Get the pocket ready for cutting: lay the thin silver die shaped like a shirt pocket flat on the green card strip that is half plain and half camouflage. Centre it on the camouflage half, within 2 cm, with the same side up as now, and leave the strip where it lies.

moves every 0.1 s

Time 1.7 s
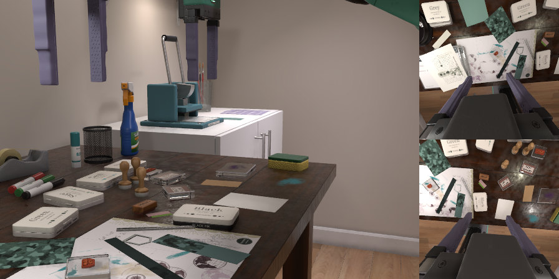C509 R497507473500600500537500593080e570459486 L461504391500600500537500593080e512457338

R501499500 L501499500500500500490
L502506506
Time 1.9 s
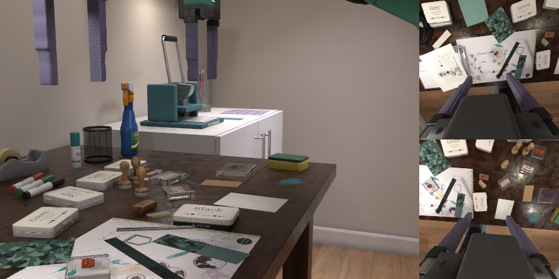C509 R497507473500600500537500593080e569459486 L461505391500600500537500593080e512457338

L504518515500500500476
L505527523
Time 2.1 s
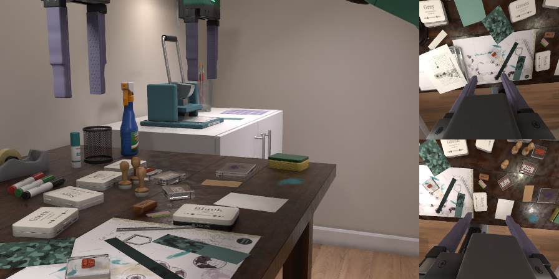C509 R497507473500600500537500593080e569459486 L462508394500600500537500593056e511459339

L505533528500500500487
L505536530
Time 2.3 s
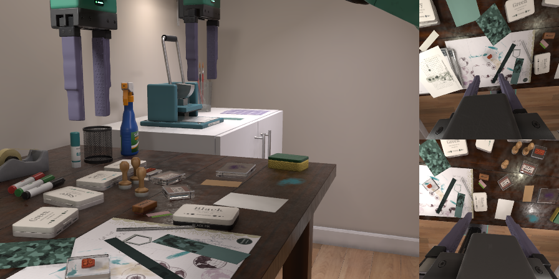C509 R496507473500600500537500593080e569459486 L463516400501600500537500593043e510461343

L505536531501501501485e494511523
L506536531
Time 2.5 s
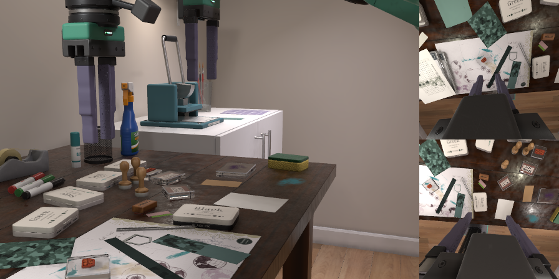C509 R496507473500600500537500593080e569459486 L464526409500600500537500593028e509464348

R502499499 L506536531500500500487
L505537531500500500500
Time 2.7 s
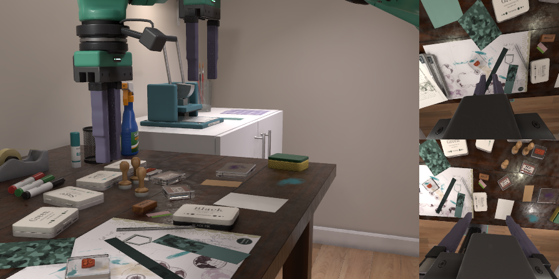C509 R497507473500600500537500593080e570459486 L465532415501600499537501593015e508467354

L505537531501500501491
L505535530
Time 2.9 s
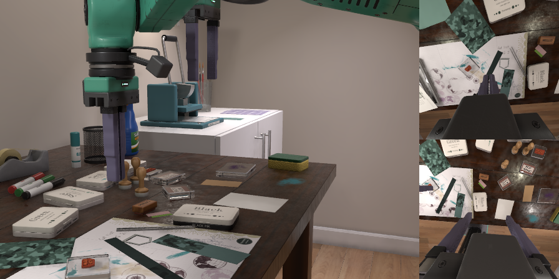C509 R497507473500600500537500593080e570459486 L466543423501600499537500593002e507472360

L505532527
L504528524e506518530
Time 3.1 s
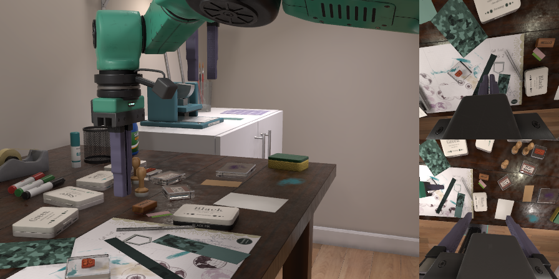C509 R497507473500600500537500593080e570459486 L467549428501600499537500593002e508476367

L503524521501501501500
L503520517
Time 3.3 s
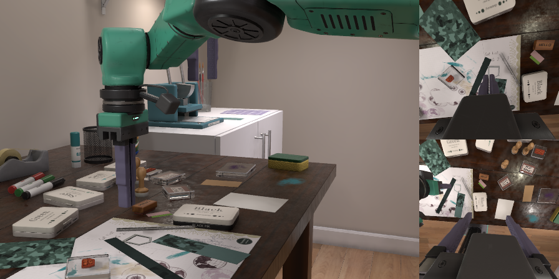C509 R497507473500600500537500593080e570458486 L467554433500600500538500593002e510480373

L503517514
L502511509
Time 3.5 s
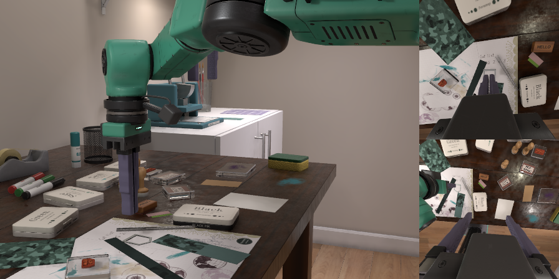C509 R497507473500600500537500593080e570458486 L468558437500600500538500592002e511483377

hold
L502499499500500500500
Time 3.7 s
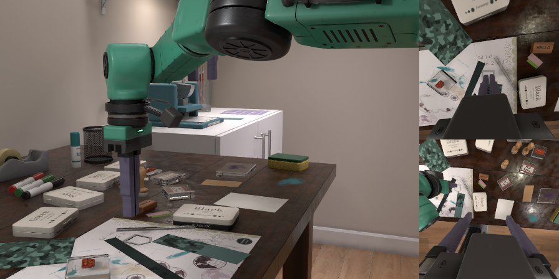C509 R497507473500600500537500593080e570458486 L468560438500600500538500592002e512485379

L501498498
hold
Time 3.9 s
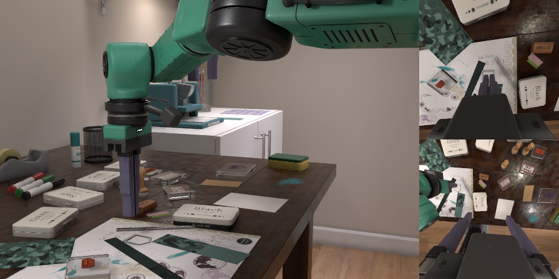C509 R497507473500600500537500593080e570458486 L468559438500600500538500592002e512485379

hold
L503504497500502500500
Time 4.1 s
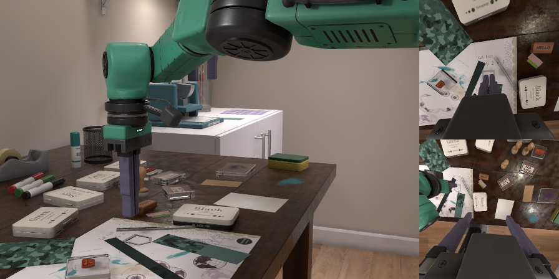C509 R497507473500600500537500593080e570458486 L468560438500600500538500592002e512485379

L506512494500504500500
L507516493500505500500
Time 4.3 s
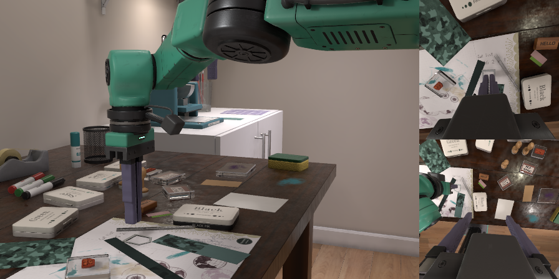C509 R497507473500600500537500593080e570458486 L469563436500600500542500591002e511485377

L507515493501505500500
L505512495500504500500
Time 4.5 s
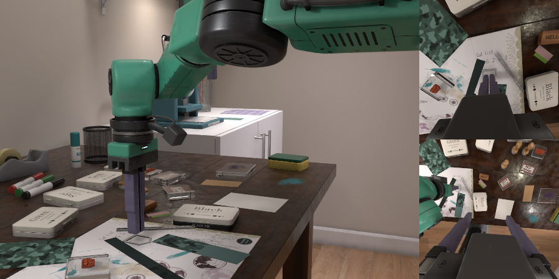C509 R497507473500600500537500593080e570458486 L470567435500600500545500589002e510486375

L503509497
L502506499
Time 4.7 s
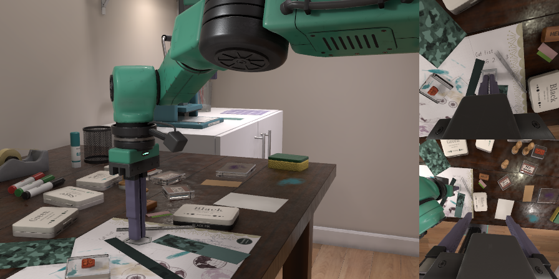C509 R497507473500600500537500593080e570458486 L471569435500600499546500589002e510487375

L501505499
L501504499
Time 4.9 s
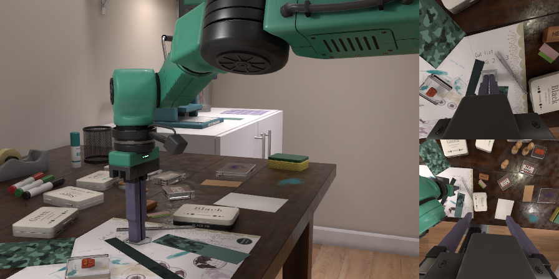C509 R497507473500600500537500593080e570458486 L471569435500600499546500589002e510488375

hold
L501503499
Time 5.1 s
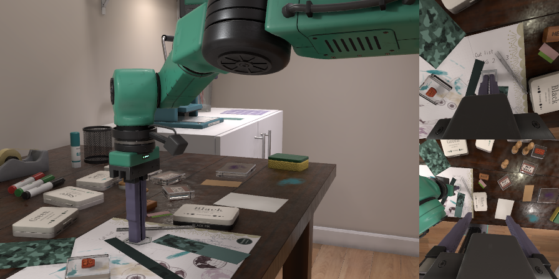C509 R497507473500600500537500593080e570458486 L471569435500600500546500589002e510488375

hold
hold
L501503499500500500507
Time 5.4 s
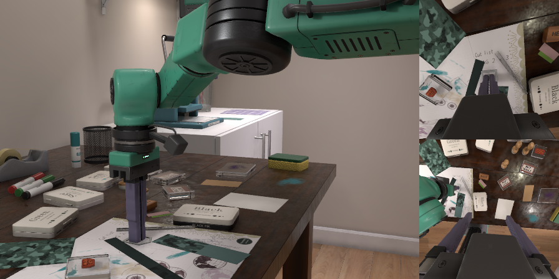C509 R497507473500600500537500593080e569458486 L471569435500600500546500589002e511488376

hold
hold
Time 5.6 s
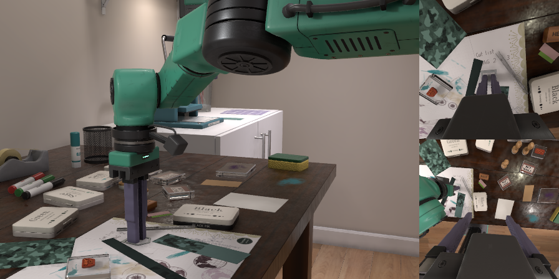C509 R497507473500600500537500593080e569458486 L470569435500600500546500589007e511488375

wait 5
L501503499500500500503
hold
hold
hold
hold
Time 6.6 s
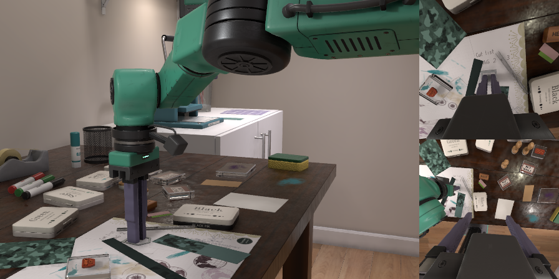C509 R497507473500600500537500593080e569458486 L470569435500600500546500589007e510488375

hold
L502500499
L502497499
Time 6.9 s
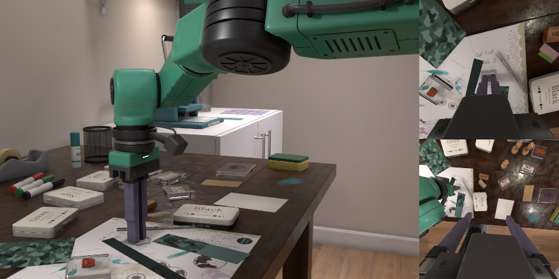C509 R497507473500600500537500593080e569459486 L471569435500600500546500589007e510488375

L503493499
L505491498501501500500e498491498
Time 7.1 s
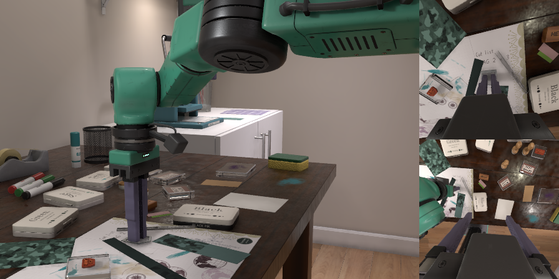C509 R496507473500600500537500593080e570458486 L471568435500600500546500589007e510487374

L512493497501502500500
L518496496500503500500
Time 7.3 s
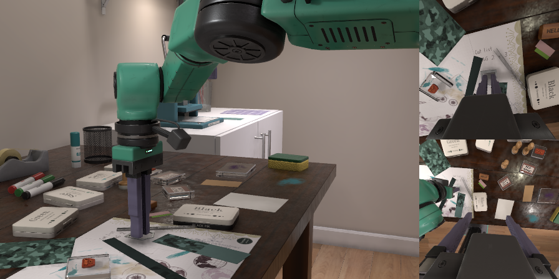C509 R497507473500600500537500593080e570458486 L473567435500600500547500588007e509484373

L521499495500503500500
L521499495500504500500
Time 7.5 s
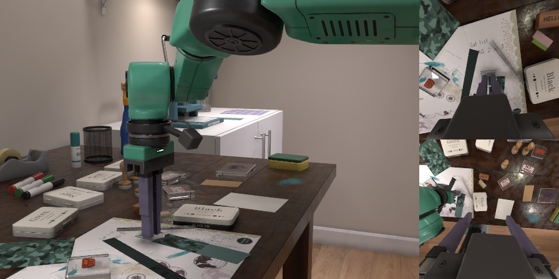C509 R497507473500600500537500593080e570458486 L476567434500600500549500587007e508482369

L520499496500504500500
L519499496500503499500
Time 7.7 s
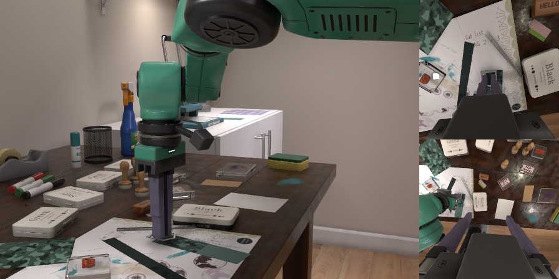C509 R497507473500600500537500593080e570458486 L481567433500600500552500586007e507481367

L516500496500502499500
L513501497500502500500
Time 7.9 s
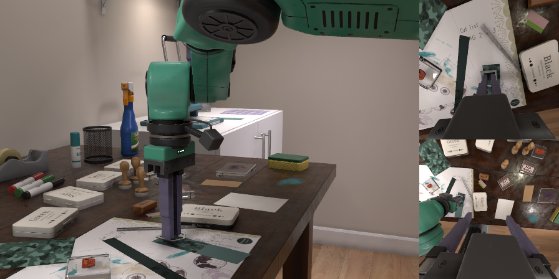C509 R497507473500600500537500593080e570458486 L485567432500600500554500584007e507480365

L508504498
L503506499
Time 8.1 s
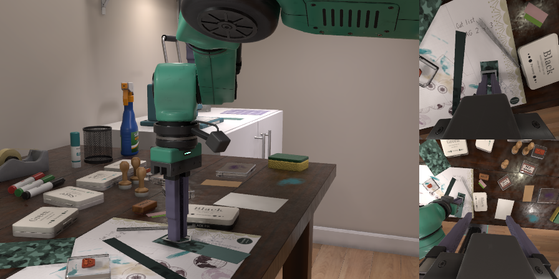C509 R497507473500600500537500593080e570458486 L487567432500600500555500584007e507480365

L501506500
L501505499
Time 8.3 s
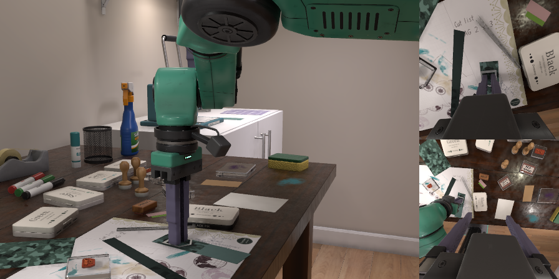C509 R497507473500600500537500593080e570458486 L487569432500600500554500584007e507481365

L501502499
hold
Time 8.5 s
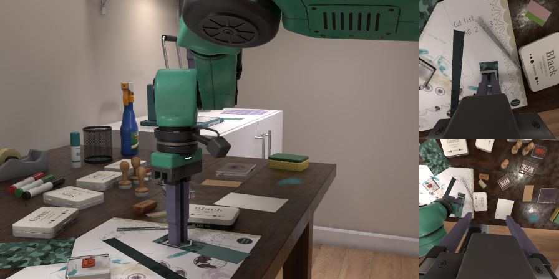C509 R497507473500600500537500593080e570458486 L487569432500600500554500584007e507481365

hold
L501502499500500500497
hold
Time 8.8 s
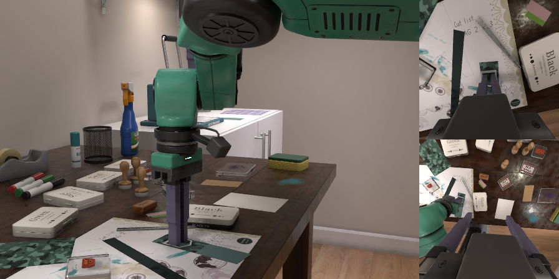C509 R497507473500600500537500593080e569458486 L487569432500600500554500584007e507481365

hold
hold
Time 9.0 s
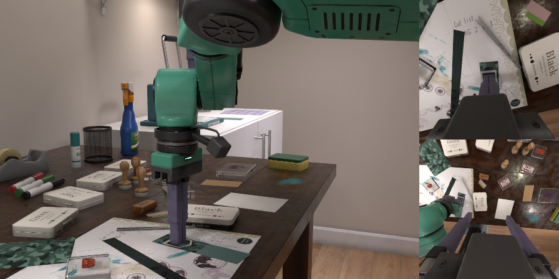C509 R497507473500600500537500593080e569458486 L487569432500600500554500584000e507481365

L501501499500500499506
L501498499
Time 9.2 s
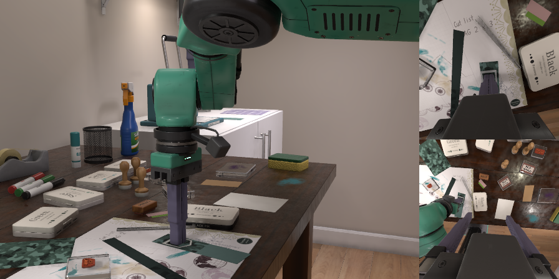C509 R497507473500600500537500593080e569458486 L487569432500600500554500584000e507481365

L501494499e501495501
L501488499
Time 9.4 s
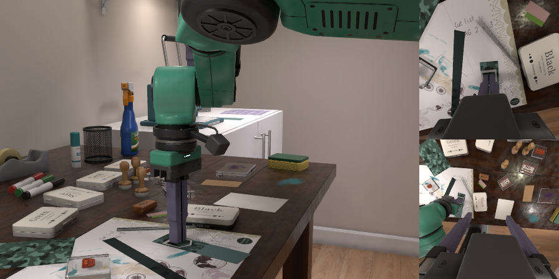C509 R496507473500600500537500593080e570459486 L487568432500600500554500584002e507480365

L502484498500500501530
L505477496
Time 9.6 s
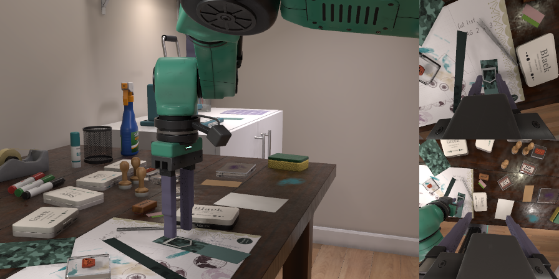C509 R497507473500600500537500593080e570459486 L488564432500600500554500584032e507478364

L509471494500500500529
L511470492
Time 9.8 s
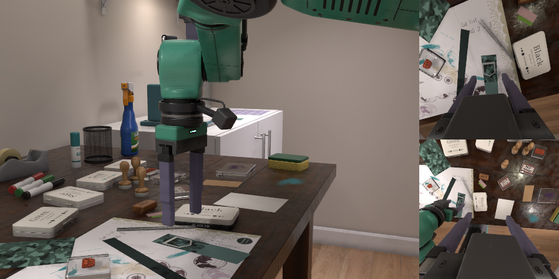C509 R497507473500600500537500593080e570459486 L489559431500600500554500584060e507475362

L511471493500500499520
L510474493e502485493
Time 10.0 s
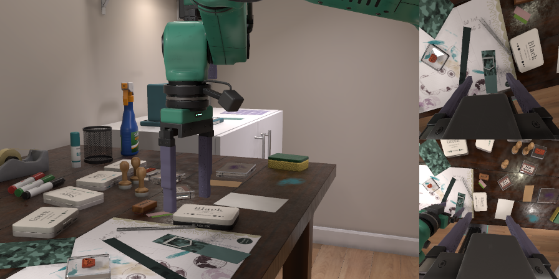C509 R497507473500600500537500593080e570459486 L492551429500600501555499584080e507471359

L508479494
L505488497
